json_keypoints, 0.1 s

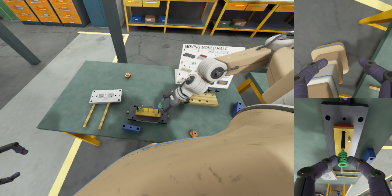R 303 -216 130, 26 44 -86, -86 50 -1, 14, tips 0 -16 146, 0 15 147. L 289 417 171, 0 0 -100, 98 -18 0, 58, tips 0 38 145, 0 -37 146. Base. Head -24 56. Camera 80 -29 632, 51 -23 -83, -41 -91 0
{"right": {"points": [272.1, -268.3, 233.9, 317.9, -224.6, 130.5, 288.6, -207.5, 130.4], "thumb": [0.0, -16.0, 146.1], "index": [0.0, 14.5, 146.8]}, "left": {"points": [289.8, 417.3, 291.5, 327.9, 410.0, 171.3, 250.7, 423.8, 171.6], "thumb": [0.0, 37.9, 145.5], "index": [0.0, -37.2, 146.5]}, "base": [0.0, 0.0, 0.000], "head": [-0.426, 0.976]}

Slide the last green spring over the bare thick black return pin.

{"right": {"points": [271.8, -270.8, 227.3, 312.0, -220.4, 125.6, 294.6, -210.3, 125.8], "thumb": [0.0, -13.5, 145.1], "index": [0.0, 11.0, 145.3]}, "left": {"points": [289.6, 417.2, 291.5, 327.7, 410.0, 171.3, 250.5, 423.8, 171.6], "thumb": [0.0, 37.7, 145.5], "index": [0.0, -37.1, 146.6]}}
